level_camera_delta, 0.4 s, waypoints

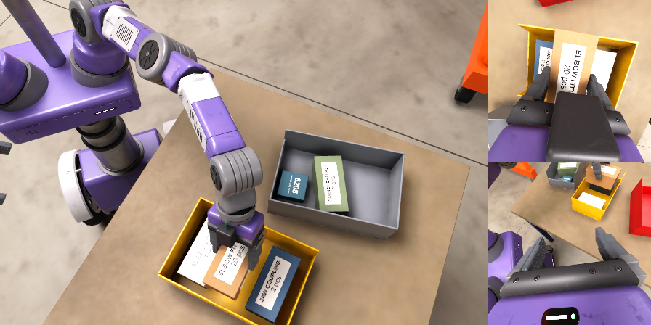R -457 611 278, 75 65 12, 20 -5 -98, 94. L -39 769 165, -5 92 -39, -89 14 44, 72. Camera 946, -3 90 43, 100 3 0

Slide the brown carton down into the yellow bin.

R500500500 L503558498500500500490
